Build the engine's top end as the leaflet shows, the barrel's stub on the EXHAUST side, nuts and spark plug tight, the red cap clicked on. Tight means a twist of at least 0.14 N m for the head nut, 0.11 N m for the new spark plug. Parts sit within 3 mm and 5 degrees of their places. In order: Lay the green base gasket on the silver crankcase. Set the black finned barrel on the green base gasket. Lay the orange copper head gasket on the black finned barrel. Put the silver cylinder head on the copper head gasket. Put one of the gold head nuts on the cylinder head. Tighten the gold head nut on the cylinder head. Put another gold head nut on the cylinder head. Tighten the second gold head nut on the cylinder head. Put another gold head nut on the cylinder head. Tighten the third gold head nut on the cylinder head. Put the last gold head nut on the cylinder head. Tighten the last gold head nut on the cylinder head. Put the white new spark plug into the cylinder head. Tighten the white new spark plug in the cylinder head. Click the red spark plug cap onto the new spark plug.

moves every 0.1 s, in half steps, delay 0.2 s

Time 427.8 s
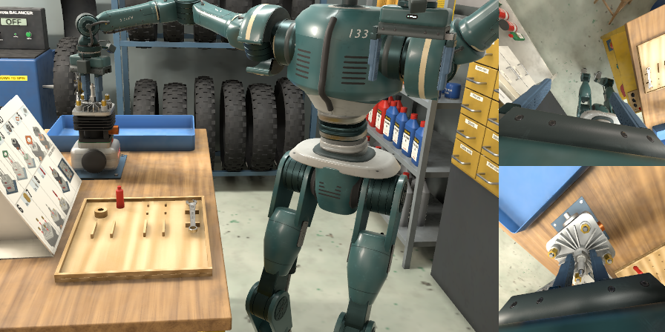C521 R385599633500600501595500470030e455533655 L571548478500600500413500550110e643493499

R500500500500384500500
R500498500500384500500e500510503
R500500500498384499500
R500500500498382499500
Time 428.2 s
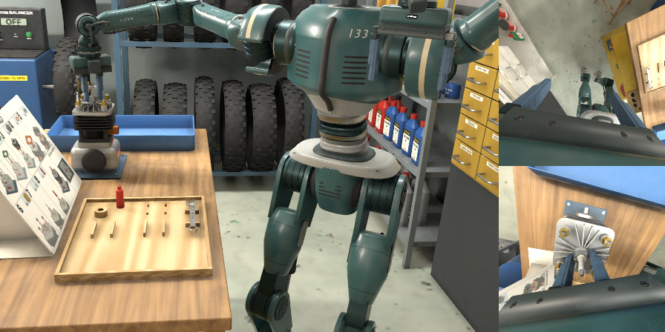C521 R385599633500600501578499563030e455534655 L571548478500600501413500550110e643493499

R500500500500390500470
R500500500500430500500
R500500500500472500500
hold
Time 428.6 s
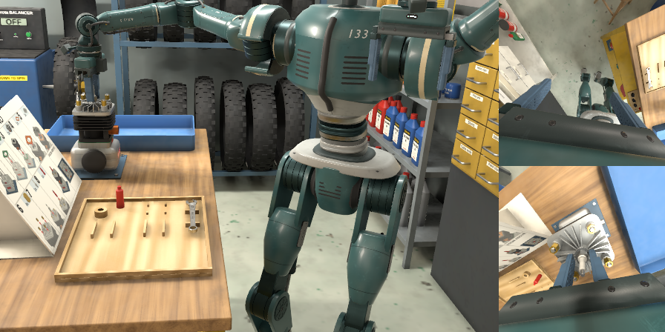C521 R385599633500600501508499600024e455535656 L571548478500600500413500550110e643493499

hold
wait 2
R498500499500546500500e502504501
R498500499500594500500
R498500499500612500500
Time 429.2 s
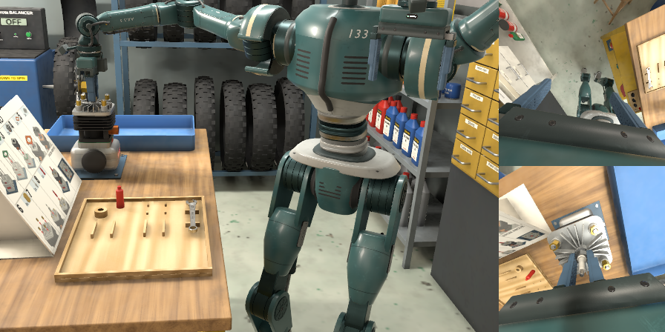C521 R385599633500600501502499600020e455535656 L571548478500600500413500550110e643493499

R498500499500612500500
R500500500502612501500e500498500
R500500500502612501500
R500500500500614500500
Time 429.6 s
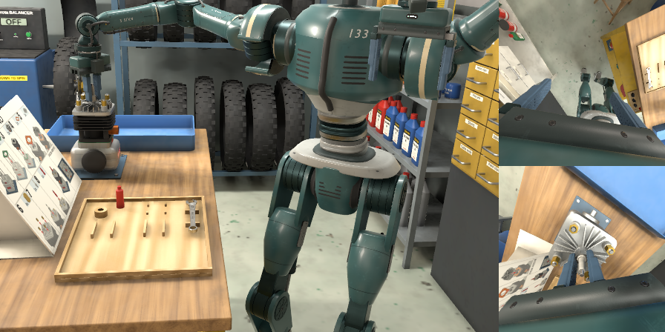C521 R385599633500600501570499571020e455534655 L571548478500600500413500550110e643493499

R500500500500614500500
R500502500502612501500e500498500
R500502500502612501500
R500502500501612498500
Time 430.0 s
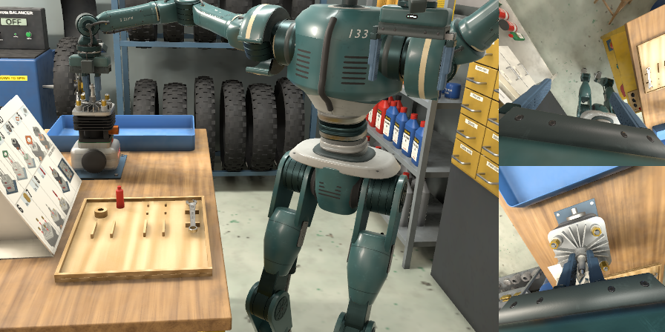C521 R385599633500600501600500495020e455533655 L571548478500600500413500550110e643493499

R502502501501612498500
R503502500502614501500e500496500
R503502500501614498500
R503502500501612498500
